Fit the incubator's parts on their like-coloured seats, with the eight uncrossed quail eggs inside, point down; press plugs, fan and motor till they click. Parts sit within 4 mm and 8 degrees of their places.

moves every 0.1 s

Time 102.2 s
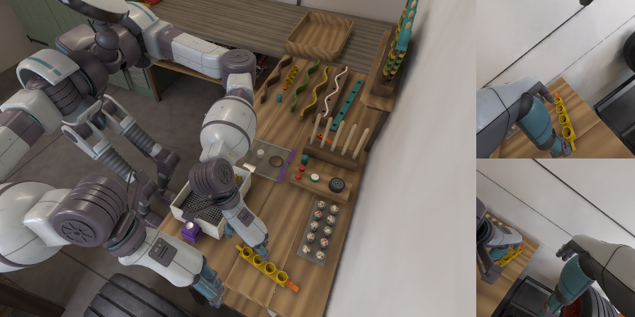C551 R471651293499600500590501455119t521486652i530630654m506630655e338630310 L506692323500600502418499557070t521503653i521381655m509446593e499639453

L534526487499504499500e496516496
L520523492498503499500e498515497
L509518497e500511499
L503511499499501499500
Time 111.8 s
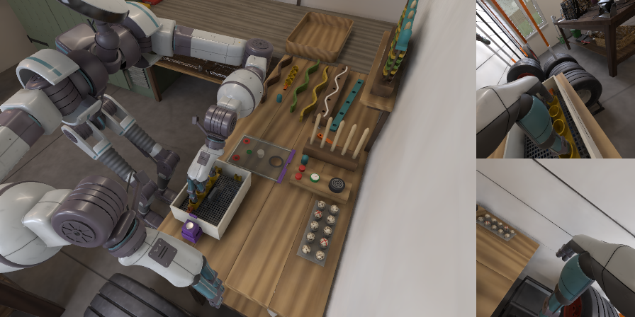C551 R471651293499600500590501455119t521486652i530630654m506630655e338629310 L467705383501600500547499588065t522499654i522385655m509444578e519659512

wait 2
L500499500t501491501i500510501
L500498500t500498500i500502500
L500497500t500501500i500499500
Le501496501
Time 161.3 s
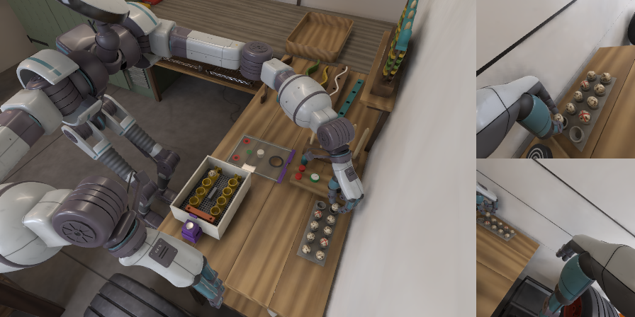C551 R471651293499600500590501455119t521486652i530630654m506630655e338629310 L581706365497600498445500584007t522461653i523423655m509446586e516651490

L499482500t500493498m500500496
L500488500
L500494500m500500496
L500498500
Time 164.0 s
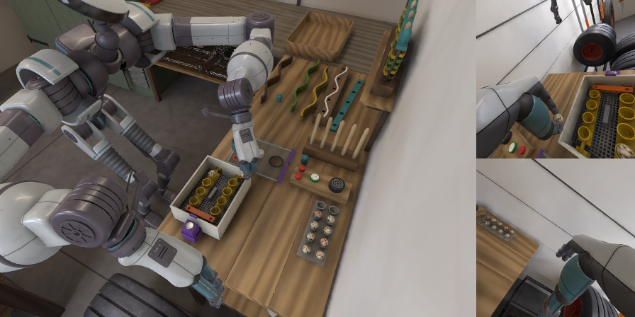C551 R471651293499600500590501455119t521486652i530630654m506630655e338629310 L501685385503600495466505594007t521461653i523423655m509445581e521638524

L465519512500504500500
L479520507500504500500
L490517503
L496511501
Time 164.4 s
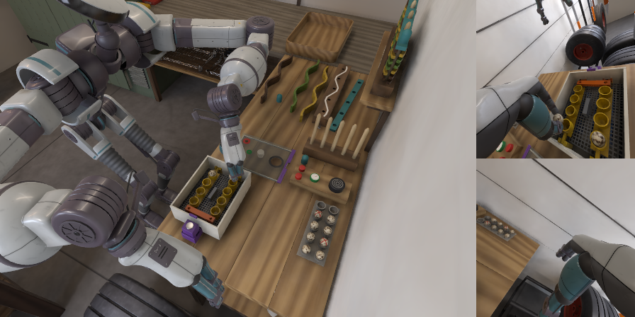C551 R471651293499600500590501455119t521486652i530630654m506630655e338629310 L494693388503600495470505595007t521461653i523423655m509445581e521643526

L499506500
hold
hold
hold
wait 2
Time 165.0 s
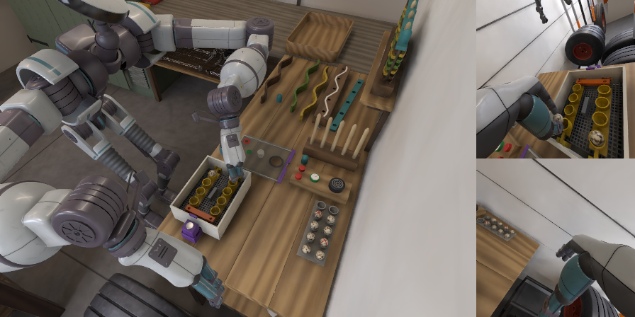C551 R471651293499600500590501455119t521486652i530630654m506630655e338629310 L493694388503600495470505595007t521461653i523423655m509445581e521644526

L499503500500500498500
L498506501500500497500
L498509501
L500509500500500499500e500501499
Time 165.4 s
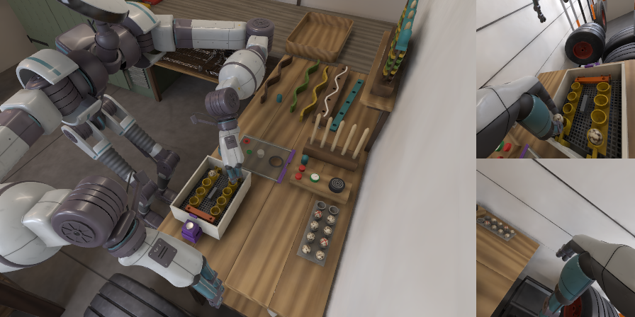C551 R471651293499600500590501455119t521486652i530630654m506630655e338629310 L493697388505600495470506595007t521461653i523423655m509445581e521645525

L501510500
L501509500
L500510500
L500509500t501495499i501506499
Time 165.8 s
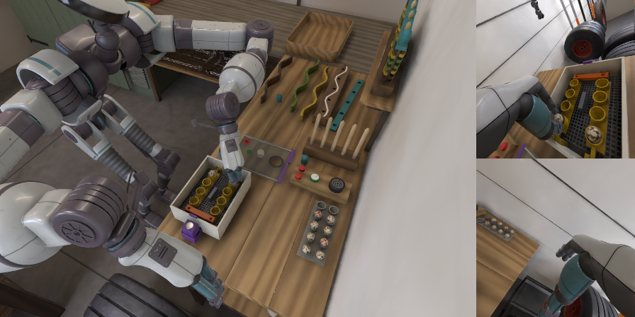C551 R471651293499600500590501455119t521486652i530630654m506630655e338629310 L493701388506600496470506595007t521461653i523423655m509445581e521647525

L500506500t500498500i500502500
Lt500501500i500499500
L500501500
Lt500501500
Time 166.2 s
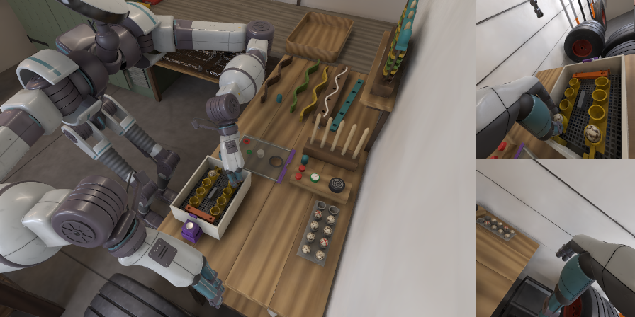C551 R471651293499600500590501455119t521486652i530630654m506630655e338629310 L493702388506600495470506595010t521463654i523421656m509445581e521648525

Lt500501500i500499500
Lt500503500i499497500
Lt500505499i499495499m500500503
Lt500503499m500502505
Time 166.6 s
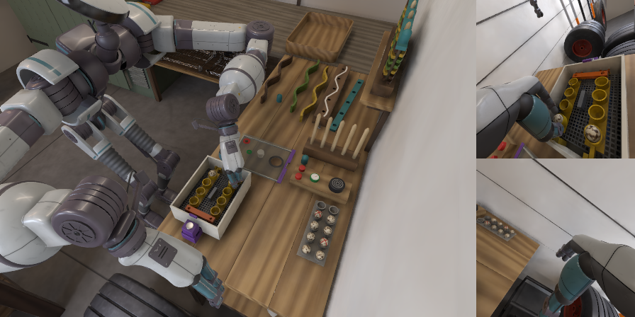C551 R471651293499600500590501455119t521486652i530630654m506630655e338629310 L493702388506600495470506595015t521466653i523418655m509445582e521648525

Lt500501500i500498500m500503506
Lm500502505
Lm500501504
hold
Lm500500503
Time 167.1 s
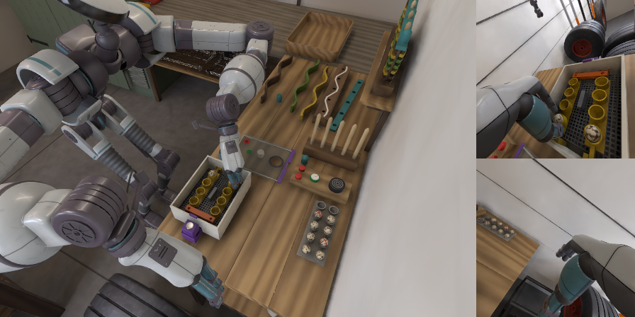C551 R471651293499600500590501455119t521486652i530630654m506630655e338629310 L493702388506600495470506595014t521467653i523417655m509448590e521648525

Lm500499502
hold
Lm499499501
Lm499499502
hold
Lm500499501
hold
L500498500t501501500
L502489499t500503500i499498500
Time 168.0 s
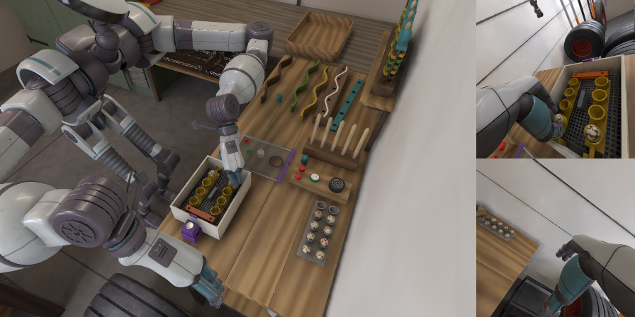C551 R471651293499600500590501455119t521486652i530630654m506630655e338629310 L493702388506600495470506595015t521467653i523417655m508446592e521648525

L507478497501500500500
L519471490e501479493
L531471483501500501500e501479490
L542478477501500501500e500485485
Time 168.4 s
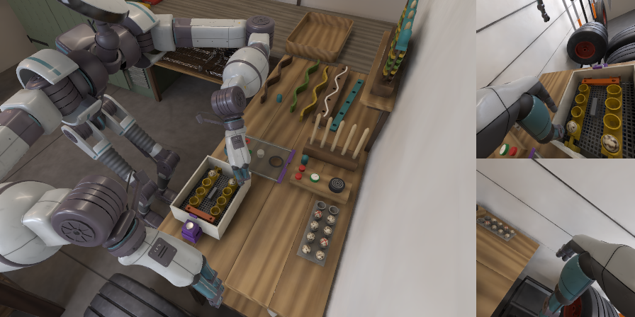C551 R471651293499600500590501455119t521486652i530630654m506630655e338629310 L500691384505600497470505595019t521470653i522415655m508446593e521641523

L547487475501500501500e500493483
L549494473501500501500e499497478
L549499473e499501477
L549500472e498502474
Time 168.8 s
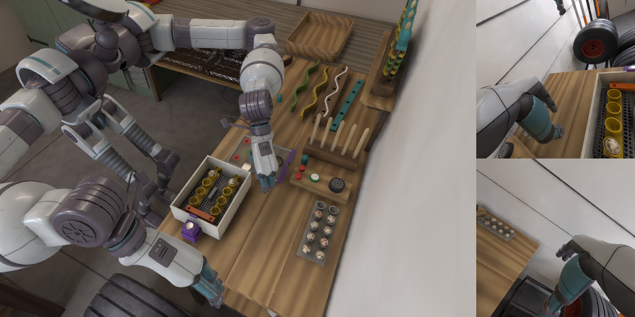C551 R472651293499600500590500455119t521486652i530630654m506630655e338629310 L520687373503600499470502595019t521470653i522415655m508446593e521639514

L549504472e498505473
L550505472500499500500e496505471
L549508473e495507468
L549508472e493507465
